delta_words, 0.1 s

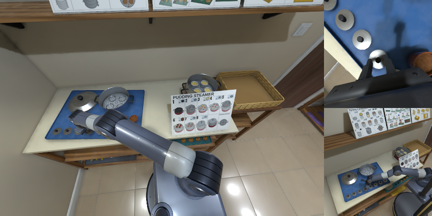R -519 779 368, -27 96 12, 41 0 91, 34. Base. Head -6 54. Camera 1592, 0 81 58, 100 0 0

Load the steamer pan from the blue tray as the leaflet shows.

R down 4 tipaway 0 B500500500 E500500
